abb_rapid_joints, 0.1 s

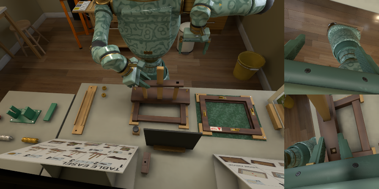R joints 79 0 -36 65 120 -129 -168, 557 44 1054, -14 57 -81, 99 0 -17, 27. L joints 121 67 -94 139 146 -115 111, 328 251 1044, 0 0 -100, 0 -100 0, 110. Torso joints 293. Base. Camera 991 116 1584, -57 -13 -81, -12 99 -8
T_ROB_R: MoveAbsJ [78.8,-0.4,-36.0,65.0,120.3,-129.0,-167.8], vmax, fine, tool0;
T_ROB_R: g_MoveTo 27.0;
T_ROB_L: MoveAbsJ [120.7,67.1,-94.0,139.5,145.8,-114.8,110.9], vmax, fine, tool0;
T_ROB_L: g_MoveTo 110.0;
Set_torso [292.7];
Set_base [0.0,0.0,0.0];

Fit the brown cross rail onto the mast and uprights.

T_ROB_R: MoveAbsJ [77.9,-0.2,-36.0,65.7,119.7,-128.6,-168.1], vmax, fine, tool0;
T_ROB_R: g_MoveTo 17.1;
Set_base [0.0,0.1,0.0];
